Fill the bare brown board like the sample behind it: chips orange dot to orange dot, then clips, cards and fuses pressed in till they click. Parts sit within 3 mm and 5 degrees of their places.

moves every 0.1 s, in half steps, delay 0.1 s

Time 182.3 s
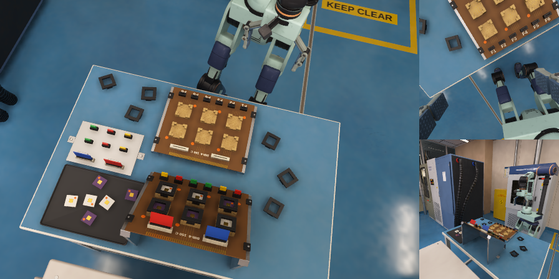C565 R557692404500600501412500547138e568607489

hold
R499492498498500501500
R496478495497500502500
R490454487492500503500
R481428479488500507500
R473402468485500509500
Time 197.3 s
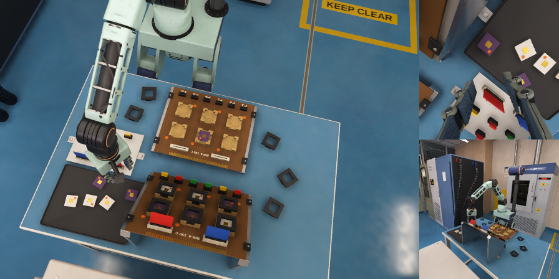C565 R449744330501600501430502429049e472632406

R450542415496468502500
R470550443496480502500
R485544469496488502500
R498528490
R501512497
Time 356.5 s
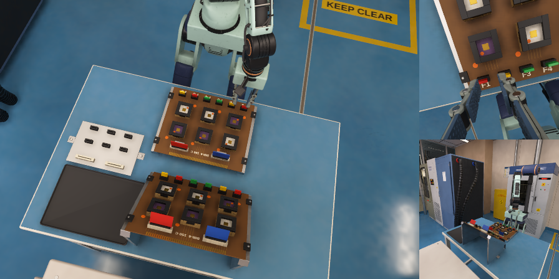C565 R544742398500600500402500522033e531609456

R424416494500500500540
R426420494501500502540
R435434494503500501540
R451454496503500501540
R469476498501500502540
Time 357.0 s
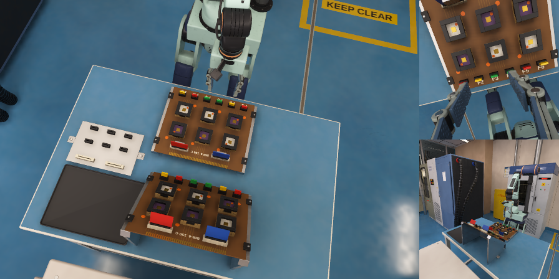C565 R526722397501600500403501522075e527607472

R484492498501500502540
R493500499501500502540
R497502499501500502527
hold
hold
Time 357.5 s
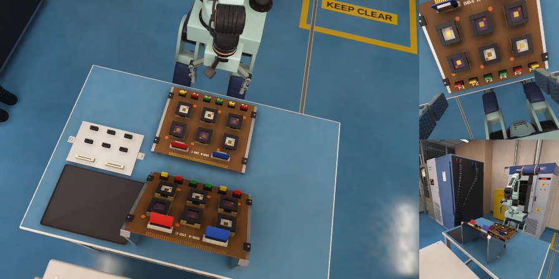C565 R523720396500600500402500522138e526607473

hold
hold
hold
hold
hold
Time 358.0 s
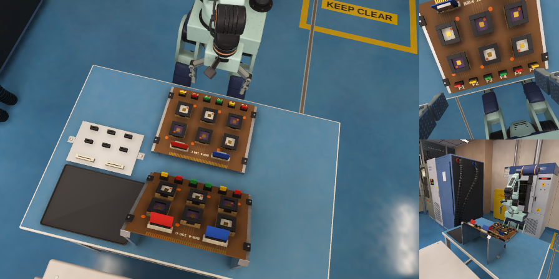C565 R523720396499600500402499522138e526607473

hold
hold
hold
hold
hold
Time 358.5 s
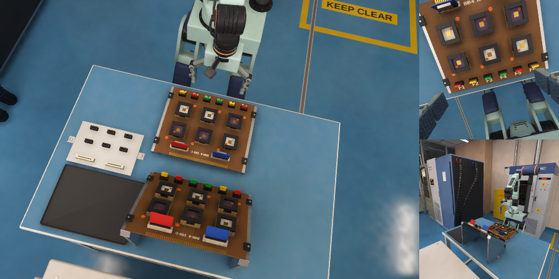C565 R523720396499600500402499522138e526607473

done
